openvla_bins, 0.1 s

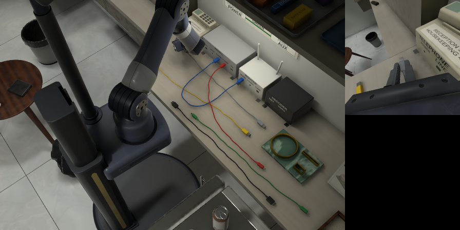R 32 -354 1875, -28 -26 92, 90 -40 17, 15. Camera 1418, -9 -55 -83

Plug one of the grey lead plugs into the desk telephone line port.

128 127 126 129 136 140 0
